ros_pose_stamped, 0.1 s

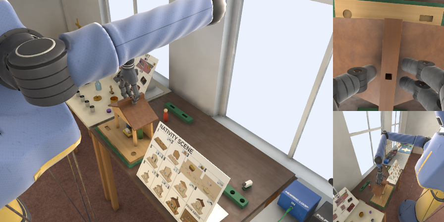R 611 55 258, 1 2 -100, 23 97 2, 34, tips 0 -29 177, 15 27 178, -15 28 178. Base. Camera -199 -813 1048, 63 50 -60, 61 -79 -1
pose: {position: {x: 0.6108, y: 0.0547, z: 0.2578}, orientation: {x: 0.117, y: 0.993, z: 0.008, w: 0.004}}
gripper: {position: 0.0335}
thumb: {thumb_x: 0.0000, thumb_y: -0.0286, thumb_z: 0.1768}
index: {index_x: 0.0152, index_y: 0.0273, index_z: 0.1780}
middle: {middle_x: -0.0152, middle_y: 0.0276, middle_z: 0.1782}
base: {forward: 0.0000, left: 0.0000, turn_left: 0.000}

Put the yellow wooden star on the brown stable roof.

pose: {position: {x: 0.6113, y: 0.0548, z: 0.2676}, orientation: {x: 0.117, y: 0.993, z: 0.008, w: 0.004}}
gripper: {position: 0.0336}
thumb: {thumb_x: 0.0000, thumb_y: -0.0292, thumb_z: 0.1767}
index: {index_x: 0.0152, index_y: 0.0279, index_z: 0.1779}
middle: {middle_x: -0.0152, middle_y: 0.0280, middle_z: 0.1781}
